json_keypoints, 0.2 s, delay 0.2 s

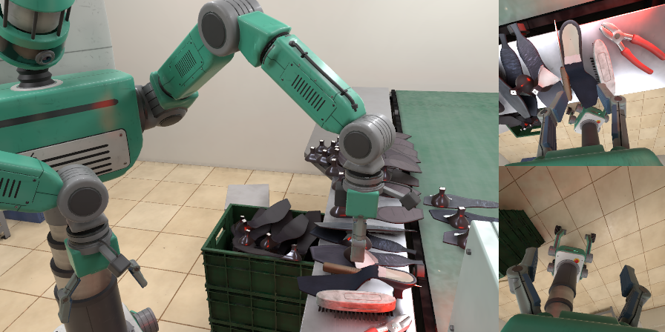R 399 -32 866, 0 0 -100, 0 -100 0, 116. L 607 385 907, 0 0 -100, 63 -78 0, 50. Base. Camera 1008 -141 1368, -74 53 -41, 59 80 -4
{"right": {"points": [399.2, -31.9, 986.4, 399.0, 36.0, 866.3, 399.1, -100.0, 866.5]}, "left": {"points": [607.6, 385.3, 1026.8, 629.0, 358.0, 906.8, 585.4, 412.5, 906.9]}, "base": [0.0, 0.0, 0.000]}

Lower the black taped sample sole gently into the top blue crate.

{"right": {"points": [399.8, -31.0, 986.1, 399.5, 36.8, 866.0, 399.6, -99.2, 866.3]}, "left": {"points": [621.6, 405.4, 964.9, 643.9, 378.8, 844.8, 600.2, 433.3, 844.9]}, "base": [0.1, 0.1, 0.000]}
